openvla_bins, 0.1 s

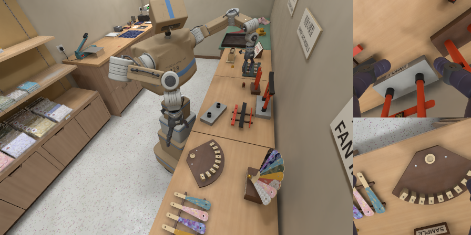R 8 88 822, 10 71 70, 66 -57 49, 126, tips 0 -74 146, 0 74 147. L 540 -362 1240, 14 77 62, 79 -47 40, 50, tips 0 34 146, 0 -33 146. Base. Camera 885, -10 -71 -70

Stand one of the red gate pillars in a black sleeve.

128 128 128 128 128 128 255 128 128 128 128 128 128 144 113 132 127 125 123 102 128 128 128 128 128 128 128 128 128
